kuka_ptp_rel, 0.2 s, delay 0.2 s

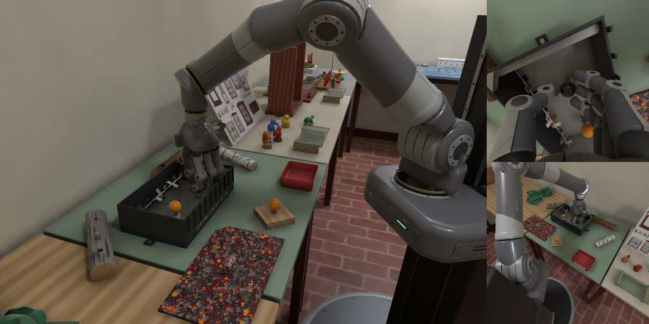R joints -12 45 -55 99 22 69 161, 563 -255 57, 0 -1 -100, -55 83 -1, 25, tips 0 -25 177, 30 17 178, 0 23 176, -30 17 178. Torso joints 623. Base. Camera 618 626 528, -18 -89 -43, -98 19 2

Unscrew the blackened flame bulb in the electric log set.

PTP_REL {A1 1.81, A2 -1.94, A3 3.28, A4 0.34, A5 -2.43, A6 -2.17, A7 -11.14}
GRIP(10.6)
